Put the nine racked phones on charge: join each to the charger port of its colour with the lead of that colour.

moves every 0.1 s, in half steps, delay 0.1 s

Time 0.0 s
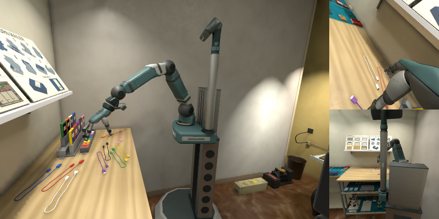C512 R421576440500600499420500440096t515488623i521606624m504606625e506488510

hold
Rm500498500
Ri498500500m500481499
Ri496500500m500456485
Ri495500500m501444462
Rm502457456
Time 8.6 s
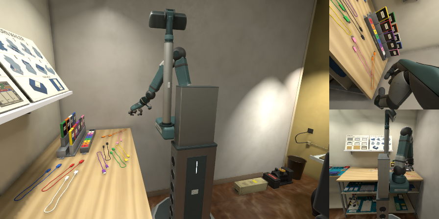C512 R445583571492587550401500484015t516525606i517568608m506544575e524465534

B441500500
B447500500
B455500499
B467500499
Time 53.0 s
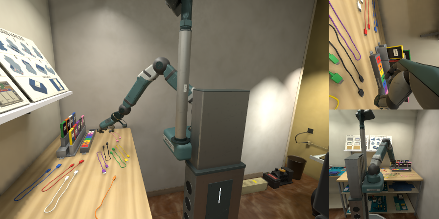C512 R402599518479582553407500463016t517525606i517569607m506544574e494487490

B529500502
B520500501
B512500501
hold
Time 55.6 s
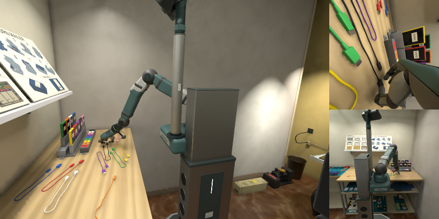C512 R399625527481584551406500465011t517529606i517565608m506544574e479503502

R500512500t500501500
Rt500501500i500499500
Rt501503499i501497499m500500497
Rt501503499i501496499
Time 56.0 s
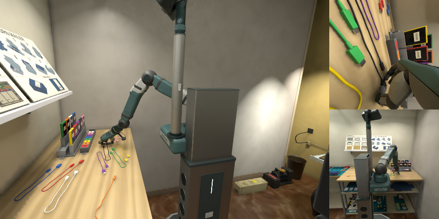C512 R399627527480584551406499465009t517530606i518564607m506544574e478505502

Rt501503499m500500497
Ri500497500m500500497
Rt500502500m500500497
Ri500497500m500500497
Rt500502500m500500497
Rt501502500m500500497
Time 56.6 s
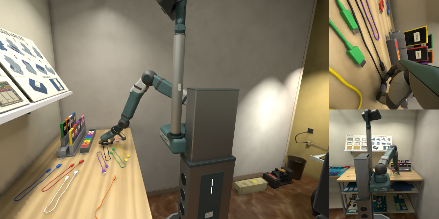C512 R399627527480584551406499465004t517533605i518561606m506544567e478505502

R503502501t501503500i501497500m500500497
R503500501m500500497
Ri501496499m500501498
hold
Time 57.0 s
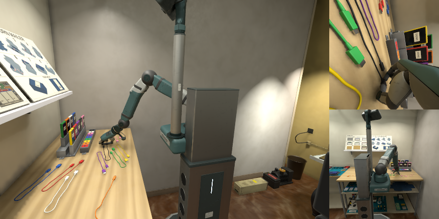C512 R399626527480584551406500465004t518533606i519561607m506544564e478504502

hold
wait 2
R501478502t501506497i501493497
R501452502t501509496i501490496
R496436512500502500500t501507497i501493497
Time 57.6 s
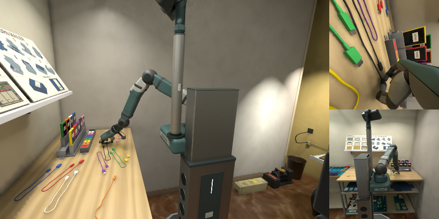C512 R399622527481584551406500465004t518533606i518560607m506545564e480501502

R489438529500504500500t500504498i500496498m500501499
R479452558500508500500
R474466580500512500500
R472472594500514500500i501495498
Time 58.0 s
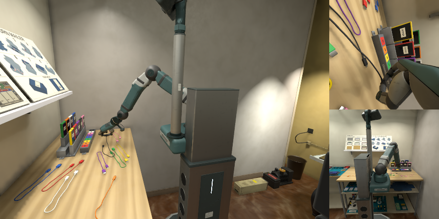C512 R396612536483584552405500469005t518533606i518560607m506545563e484497503

R475468597500514500500t500506497i501494497
R481458595501514502500t500507497i501493497
R486444589501512504500t501508496i502492496
R489428575501510504500t501509496i502491496
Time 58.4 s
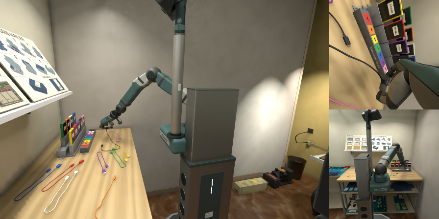C512 R391604556488584553402499479005t517533606i518560607m506546563e485499511

R493414561503508503500t501510495i502490495
R496406550503506503500t501508496i501492495
R496402544504506505500t500505498i500495497
R496402539504506505500t500504498i500496498
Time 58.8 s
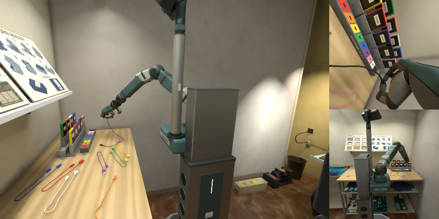C512 R389585569489583555401497485005t518533606i518560607m506545563e489495513

R498402539503506503500
R498400539503506503500
R498400539503504503500
R498400539504504505500
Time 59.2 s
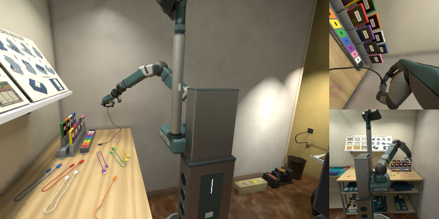C512 R388564577488581557401494488005t518533606i518560607m506545563e494490513

R500400538504506505500
R500402538503506503500
R498402539503506503500
R499402540504506505500i501495497
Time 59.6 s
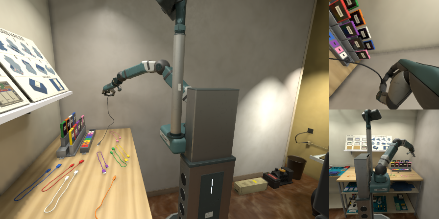C512 R388539586488580559401491492005t518533606i518560607m506545563e498488515

R501402540504506505500t500505498i501494497
R503404539503504503500t500507497i501493496
R502408537503504503500t501508497i502492496
R502424531503504503500t501509496i502491495
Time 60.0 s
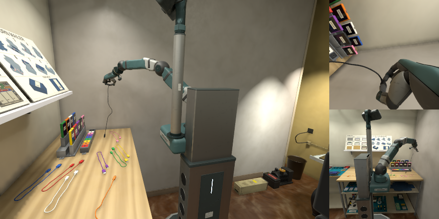C512 R388521593488578561401489494005t517533606i518560607m506545563e497490517

R502444525503504503500t501510495i502490494
R501470515
Rt500506497i501493496
Rt500504499i501495498
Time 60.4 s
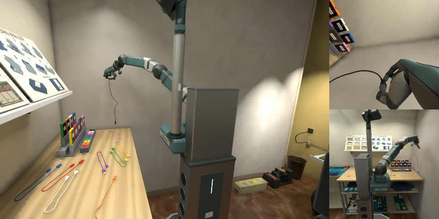C512 R388511598488577562401487496005t517533606i518560607m506545563e494495521

hold
R502500499500500500500t500504498
hold
hold
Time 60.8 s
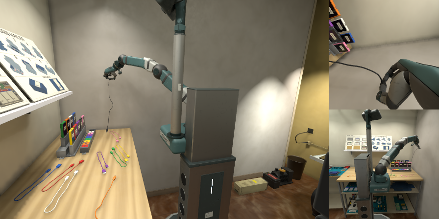C512 R388511598488577562401487496005t517533606i518560608m506545563e494495521

hold
hold
hold
hold
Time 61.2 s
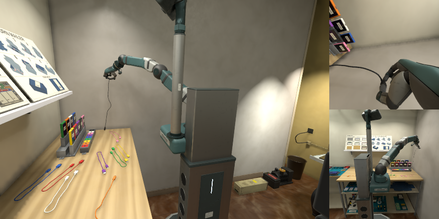C512 R388511597488577562401487496005t517533606i518560608m506545563e494495521

hold
hold
hold
hold
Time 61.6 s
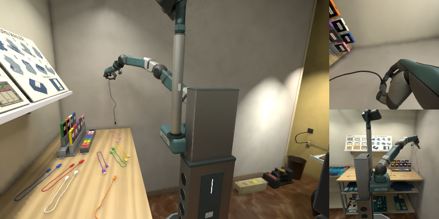C512 R388511597488577562401487496005t517533606i518560608m506545563e494495521

hold
hold
hold
hold
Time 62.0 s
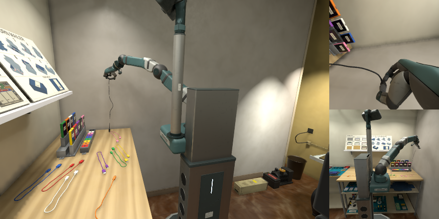C512 R388511597488577562401487496005t517533606i518560608m506545563e494495521

R500498500
hold
hold
hold
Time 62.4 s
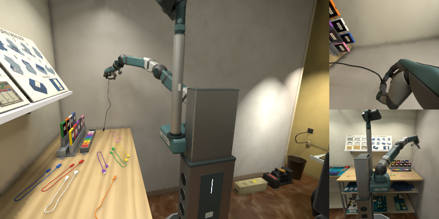C512 R388511598488577562401487496005t517533606i518560608m506545563e494495521

hold
hold
hold
hold
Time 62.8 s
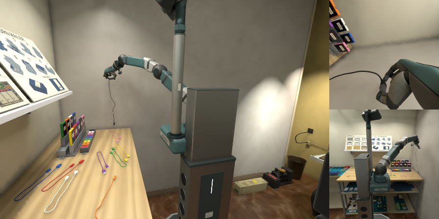C512 R388511598488577562401487496005t517533606i518560608m506545563e494495521

hold
hold
hold
hold
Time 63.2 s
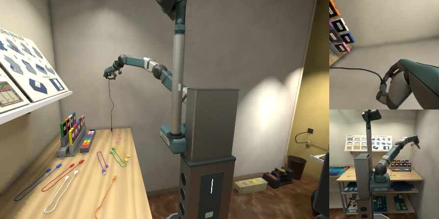C512 R388511598488577562401487496005t517533606i518560608m506545563e494495521

hold
hold
hold
hold
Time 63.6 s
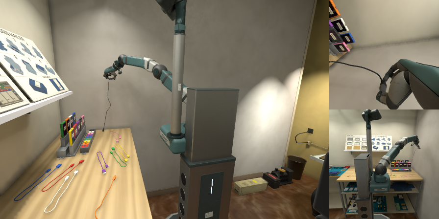C512 R388511598488577562401487496005t517533606i518560608m506545563e494495521

hold
hold
hold
hold
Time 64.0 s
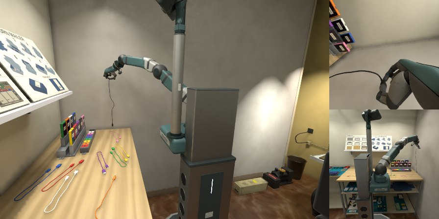C512 R388511598488577562401487496005t517533606i518560608m506545563e494495521

hold
hold
hold
hold
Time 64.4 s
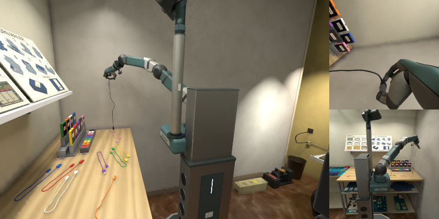C512 R388511598488577562401487496005t517533606i518560608m506545563e494495521

hold
hold
hold
hold
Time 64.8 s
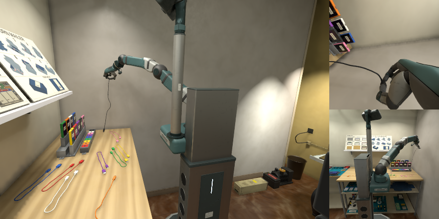C512 R388511597488577562401487496005t517533606i518560608m506545563e494495521

hold
hold
hold
hold
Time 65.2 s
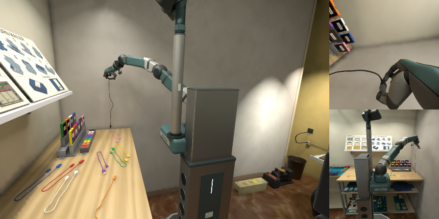C512 R388511598488577562401487496005t517533606i518560608m506545563e494495521

hold
hold
hold
hold
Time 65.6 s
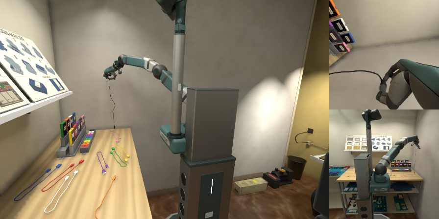C512 R388511597488577562401487496005t517533606i518560608m506545563e494495521

hold
hold
hold
hold
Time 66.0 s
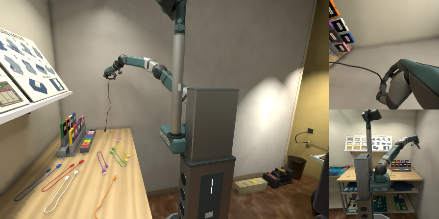C512 R388511597488577562401487496005t517533606i518560608m506545563e494495521

hold
hold
hold
hold
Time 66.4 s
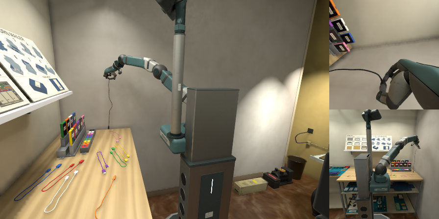C512 R388511598488577562401487496005t517533606i518560608m506545563e494495521

hold
Rt501503499i501495497
hold
hold
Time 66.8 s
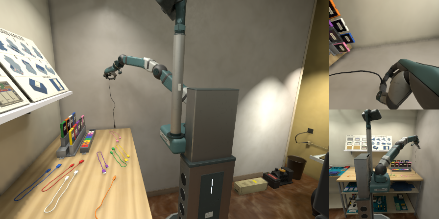C512 R388511598488577562401487496005t518533606i518560607m506545563e494495521

hold
hold
hold
hold
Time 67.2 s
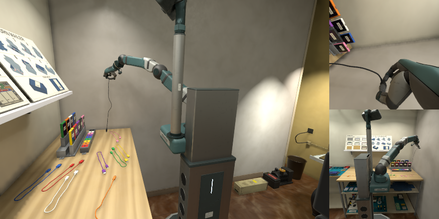C512 R388511597488577562401487496005t518533606i518560607m506545563e494495521

hold
hold
hold
hold
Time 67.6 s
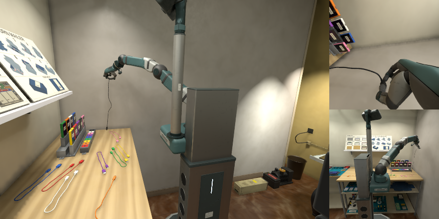C512 R388511598488577562401487496005t518533606i518560607m506545563e494495521

hold
hold
hold
hold
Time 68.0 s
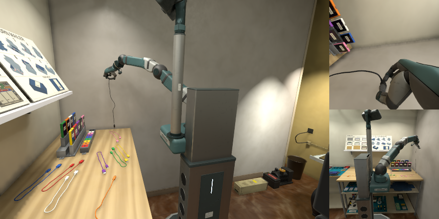C512 R388511598488577562401487496005t518533606i518560607m506545563e494495521

hold
hold
hold
hold
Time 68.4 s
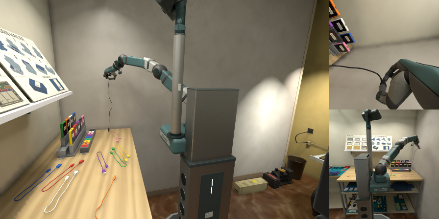C512 R388511597488577562401487496005t518533606i518560607m506545563e494495521

hold
hold
hold
hold
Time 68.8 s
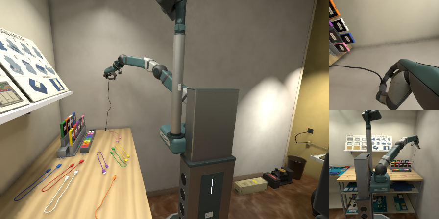C512 R388511598488577562401487496005t518533606i518560607m506545563e494495521

hold
hold
hold
hold
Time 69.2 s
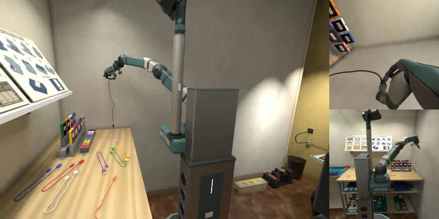C512 R388511598488577562401487496005t518533606i518560607m506545563e494495521

hold
hold
hold
hold
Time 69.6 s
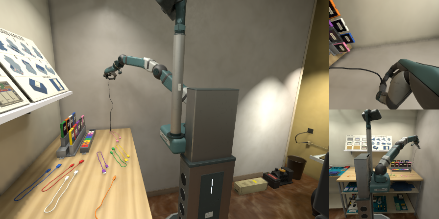C512 R388511598488577562401487496005t518533606i518560607m506545563e494495521

hold
hold
hold
hold
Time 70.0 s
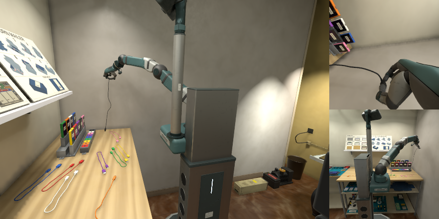C512 R388511598488577562401487496005t518533606i518560607m506545563e494495521

hold
hold
hold
hold
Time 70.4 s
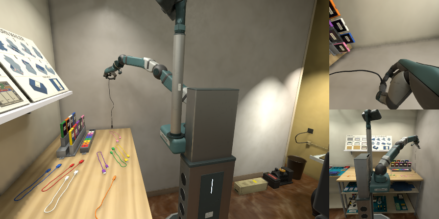C512 R388511598488577562401487496005t518533606i518560607m506545563e494495521

hold
hold
hold
hold
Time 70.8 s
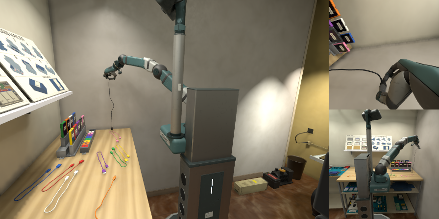C512 R388511598488577562401487496005t518533606i518560607m506545563e494495521

Rt499504498
hold
hold
hold
